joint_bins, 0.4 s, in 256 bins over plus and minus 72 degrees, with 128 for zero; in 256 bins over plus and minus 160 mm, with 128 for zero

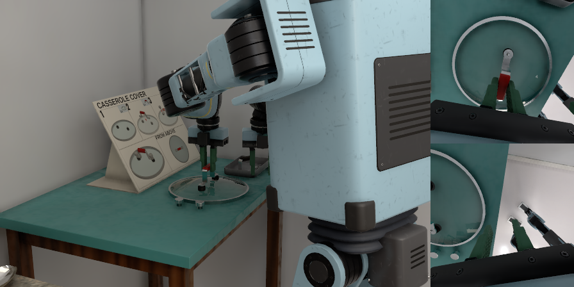R joints 56 29 -71 109 55 -98 -67, 361 -109 82, 1 -1 -100, -66 -75 0, 38. L joints 75 -4 -85 50 69 -80 -6, 508 -31 74, 1 -1 -100, -87 -49 0, 17. Torso joints 520. Base. Camera -700 906 528, 76 -60 -24, -62 -78 0

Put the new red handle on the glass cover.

128 128 128 128 128 128 128 88 127 128 128 127 128 129 127 3 128 128 128 128
